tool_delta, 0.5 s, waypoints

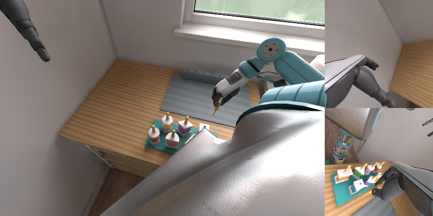R 218 433 336, -1 100 0, -97 -1 -26, 1, tips 15 35 124, 16 57 125, 6 45 63. L -266 161 288, 0 100 0, 64 0 -77, 96, tips 15 12 123, 21 -106 124, 4 -106 125. Base. Head -40 54. Camera 660, 0 81 59, 100 0 0

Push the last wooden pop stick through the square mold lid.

R531540510499500467499t502509497i501492497m500500500 L500500500 B500500500 E501499
